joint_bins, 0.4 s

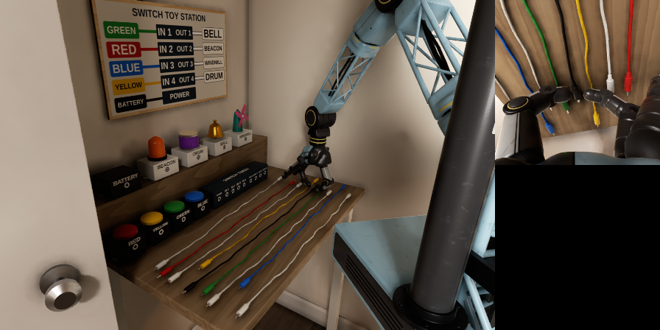R joints 4 41 11 107 -13 32 -13, 710 58 13, 3 1 -100, 88 48 3, 20, tips 0 -23 158, 30 124 157, 0 20 160, -30 124 157. Torso joints 438. Base. Camera -346 504 528, 92 -17 -35, -18 -98 0

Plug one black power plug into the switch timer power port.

127 131 127 128 127 126 128 32 128 128 128 128 128 128 128 128 128 128 128 128 128 128 128 128
